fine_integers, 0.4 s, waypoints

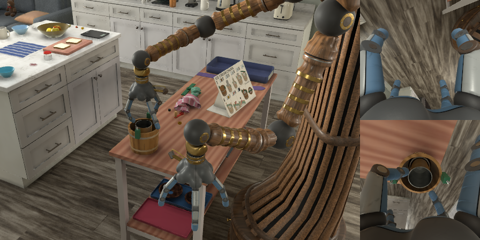R 756 -64 828, -1 1 -100, 86 50 0, 84, tips 0 -52 179, 146 0 158, 0 52 179, -146 0 158. L 542 514 820, 0 0 -100, 0 -100 0, 195, tips 0 110 179, 110 0 179, 0 -110 179, -110 0 179. Base. Camera 615 1502 1714, -2 -87 -50, -100 1 2
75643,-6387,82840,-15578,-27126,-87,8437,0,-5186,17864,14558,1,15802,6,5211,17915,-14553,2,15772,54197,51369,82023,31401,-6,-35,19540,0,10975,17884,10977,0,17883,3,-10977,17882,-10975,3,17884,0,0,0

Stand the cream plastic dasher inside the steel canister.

70558,-6958,83766,-14520,-27833,-187,4750,0,-3219,17868,14545,1,15842,-12,3127,17830,-14574,2,15750,54177,51361,82038,31414,-6,-23,19540,0,10975,17884,10977,0,17883,3,-10977,17882,-10975,3,17884,6,19,3
